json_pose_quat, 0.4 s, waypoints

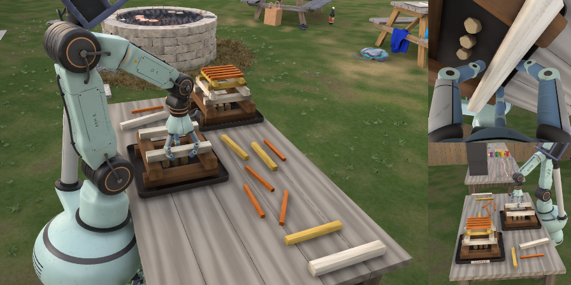R 237 31 116, 0 0 -100, -26 -97 0, 60, tips 0 -37 147, 33 20 147, -33 20 147. Base. Camera -246 -858 763, 49 70 -52, 82 -57 2
{"arm": {"position": [0.237, 0.031, 0.116], "rotation": [0.002, -0.992, 0.129, 0.001], "gripper": 0.060, "thumb": [0.000, -0.037, 0.147], "index": [0.033, 0.020, 0.147], "middle": [-0.033, 0.020, 0.147]}, "base": [0.000, 0.000, 0.000]}

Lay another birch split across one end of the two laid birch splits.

{"arm": {"position": [0.237, 0.032, 0.125], "gripper": 0.057, "index": [0.032, 0.018, 0.147], "middle": [-0.032, 0.018, 0.147]}, "base": [-0.001, 0.000, 0.000]}
